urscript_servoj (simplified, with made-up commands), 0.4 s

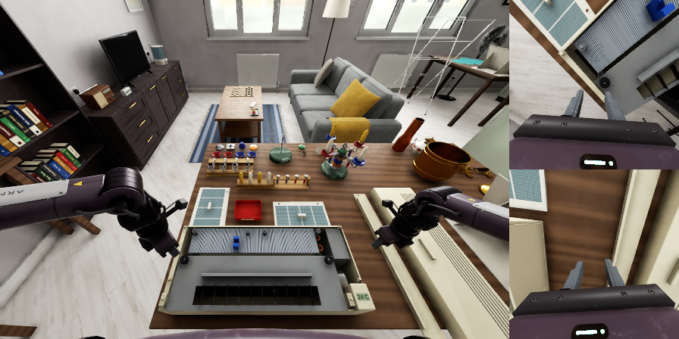R joints 88 79 -119 92 -59 -1 91, 389 -479 97, 0 0 -100, 20 -98 0, 40. L joints 110 66 -127 130 -71 -5 -75, 342 261 198, 0 0 -100, -71 -70 0, 40. Torso joints 780. Base. Head 0 45. Camera 135 -1 754, 70 0 -71, 0 -100 0
right: servoj([1.5371, 1.3791, -2.0752, 1.6025, -1.0317, -0.0248, 1.5876])
right: rq_move(162)
left: servoj([1.9236, 1.1581, -2.2123, 2.2700, -1.2358, -0.0959, -1.3087])
left: rq_move(163)
set_torso([0.780])
set_base([0.000, 0.000, 0.0000])
set_head([-0.0008, 0.7865])

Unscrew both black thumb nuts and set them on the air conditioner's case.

right: servoj([1.6291, 1.4399, -2.0145, 1.9402, -1.2028, -0.1339, 1.5722])
left: servoj([1.9133, 1.0891, -2.2338, 2.3228, -1.1967, -0.1239, -1.2021])
set_base([0.000, 0.000, -0.0004])
